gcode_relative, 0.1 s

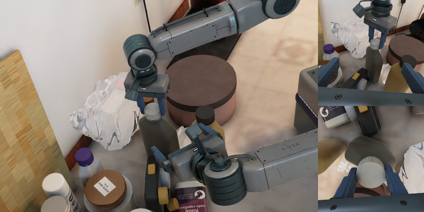R 671 -272 241, 0 0 -100, 84 -54 0, 47. L 658 -49 354, 15 -91 -39, -99 -16 0, 110. Camera 783 556 1110, -11 -69 -72, -94 30 -15

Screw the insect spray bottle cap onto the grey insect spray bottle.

T1 G91 G1 X0.4 Y0.0 Z-3.0 A0.1 B0.2 C0.0 S73.6
